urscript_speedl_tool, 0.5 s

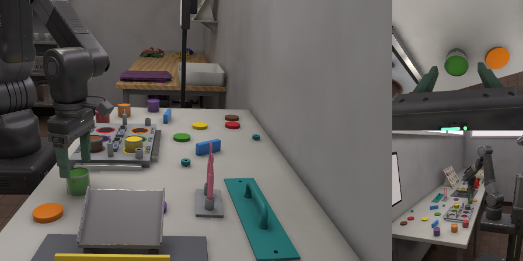R -264 335 692, 0 100 0, -21 0 -98, 78. Base. Camera 1268, 1 33 94, 100 -4 0

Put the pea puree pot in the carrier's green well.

speedl(in_tool([0.001, -0.005, 0.061, 0.00, 0.00, 0.00]), a=5)
rq_move(75)
set_base([0.000, 0.000, 0.000])
